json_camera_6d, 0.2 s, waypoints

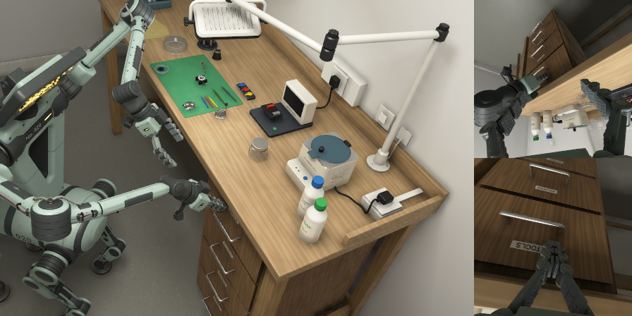R -52 154 1491, 54 31 78, -47 -66 59, 0. L -184 -19 1403, 48 66 58, 8 -70 71, 106. Camera 1286, 12 -70 -70
{"right": {"position": [-0.052, 0.154, 1.491], "rotation": [-0.700, 0.682, 0.214, -0.466, -0.663, 0.586], "gripper": 0.000}, "left": {"position": [-0.184, -0.019, 1.403], "rotation": [-0.873, 0.295, 0.389, 0.084, -0.695, 0.714], "gripper": 0.106}}

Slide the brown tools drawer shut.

{"right": {"position": [-0.050, 0.153, 1.492], "rotation": [-0.699, 0.681, 0.216, -0.465, -0.663, 0.587], "gripper": 0.000}, "left": {"position": [-0.183, -0.020, 1.403], "rotation": [-0.876, 0.292, 0.384, 0.080, -0.697, 0.713], "gripper": 0.106}}
